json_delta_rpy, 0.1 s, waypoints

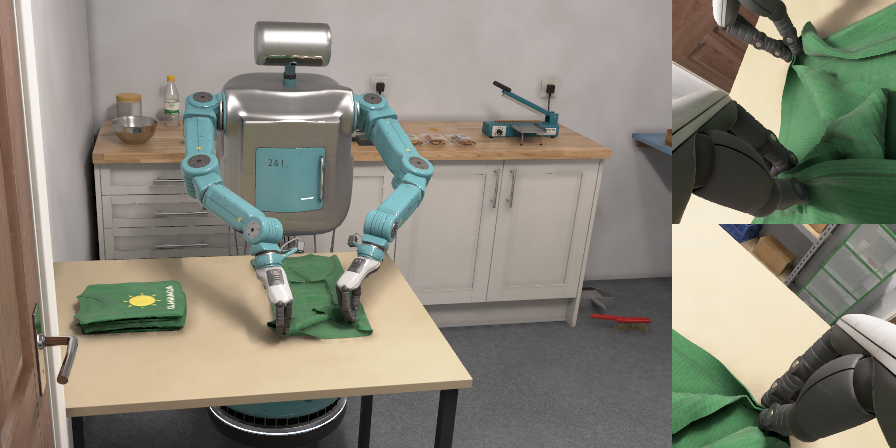R 711 -103 30, 0 8 -100, 100 4 0, 0, tips 14 35 126, 21 49 125, 4 48 126. L 665 61 27, 11 3 -99, -65 76 -5, 0, tips 15 -37 125, 22 -51 126, 4 -48 126. Base. Camera 2229 -355 856, -91 22 -35, 21 98 5

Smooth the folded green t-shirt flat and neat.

{"right": {"position": {"x": 0.0, "y": 0.2, "z": 0.8}, "rotation": {"roll": 0.3, "pitch": 0.0, "yaw": 0.2}, "thumb": {"thumb_x": 2.4, "thumb_y": 18.1, "thumb_z": -6.0}, "index": {"index_x": -0.8, "index_y": -8.6, "index_z": -3.5}, "middle": {"middle_x": 0.5, "middle_y": -5.0, "middle_z": -2.5}}, "left": {"position": {"x": 2.1, "y": 9.8, "z": 25.0}, "rotation": {"roll": 0.0, "pitch": 0.1, "yaw": 0.0}, "thumb": {"thumb_x": 0.8, "thumb_y": -16.7, "thumb_z": -5.6}, "index": {"index_x": -1.6, "index_y": 11.7, "index_z": -5.0}, "middle": {"middle_x": 0.7, "middle_y": 6.2, "middle_z": -3.3}}, "base": {"forward": -0.3, "left": 0.0, "turn_left": 0.0}}
